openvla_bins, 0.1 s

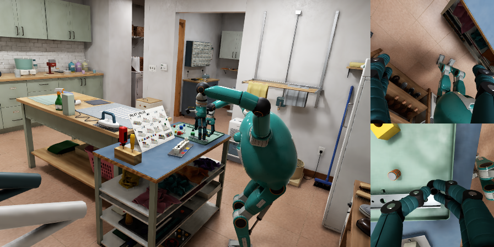R 200 90 2176, -7 95 30, 83 22 -51, 3, tips 0 -11 145, 12 10 147, -12 9 147. L 73 46 1363, -7 95 30, -17 -31 94, 126, tips 0 75 145, 12 -74 147, -12 -74 147. Base. Camera 1597, 7 -95 -29

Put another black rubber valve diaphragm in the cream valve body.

119 130 108 128 128 128 0 128 128 128 128 128 128 128 128 128 128 128 128 128 128 128 255 128 128 128 128 128 128 128 128 128 128 128 128
